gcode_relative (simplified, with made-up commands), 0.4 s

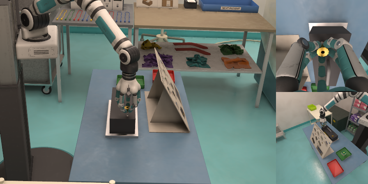R 467 -501 954, 0 -1 -100, -45 89 0, 22, tips 0 -17 146, 18 -6 147, 12 16 147, -12 16 146, -17 -5 146. Base. Camera 204 -1991 1802, 18 87 -45, 98 -18 4

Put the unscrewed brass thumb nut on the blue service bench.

G91 G1 X-42.7 Y-56.8 Z11.5 A0.3 B0.1 C-23.3 S8.3
M100 (thumb) 0.0 -8.9 5.8
M100 (index) 12.7 -4.4 9.2
M100 (middle) 8.3 10.1 9.2
M100 (ring) -7.5 9.8 8.4
M100 (little) -11.5 -4.2 9.1
